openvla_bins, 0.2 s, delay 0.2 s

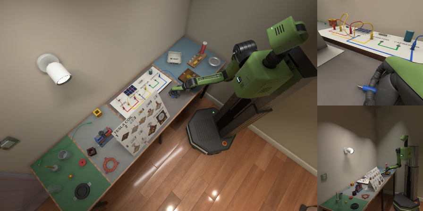R 124 -72 1415, -25 76 60, -87 -45 21, 0, tips 18 36 106, 19 56 108, 7 43 66, -10 41 58. Base. Camera 1238, 1 -44 -90

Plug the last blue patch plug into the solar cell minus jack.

116 122 112 138 115 123 2 127 121 132 127 134 133 128 129 127 128 128 128 128 128 128
